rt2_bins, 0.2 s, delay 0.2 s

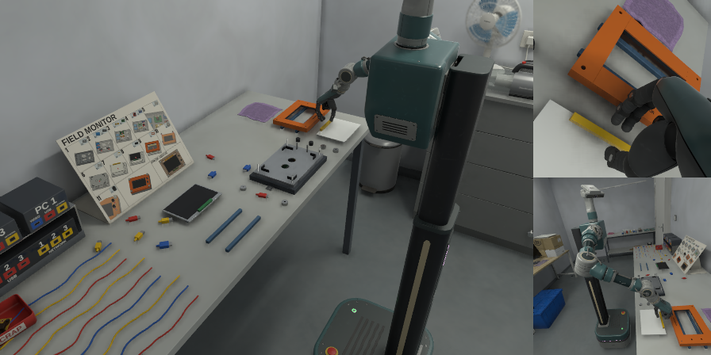R 465 -508 853, -14 0 -99, 99 -3 -14, 24, tips 15 27 124, 24 66 125, 7 66 125, -10 40 66, -21 39 59. Base. Camera -195 1072 1715, 43 -70 -57, -86 -51 -2

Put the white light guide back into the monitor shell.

0 128 128 122 128 128 128 191 128 128 128 128 128 128 128 128 128 128 128 128 128 128 128 128 128 128
